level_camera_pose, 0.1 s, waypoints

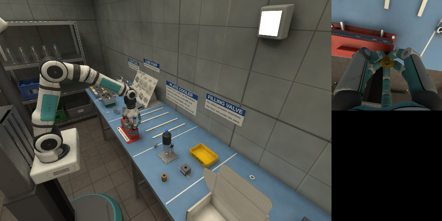R -231 667 918, -1 100 0, -15 0 -99, 25, tips 0 -20 146, 20 -7 145, 11 18 146, -13 16 146, -18 -6 146. Base. Camera 786, 0 51 86, 100 0 0
R442667479499600500485500401025t500500500i500500500m500500500r500500500l500500500 B500500500

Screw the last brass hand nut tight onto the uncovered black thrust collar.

R443667480500600500438500422027t500499500i500499500m501501500r499501500l499500500
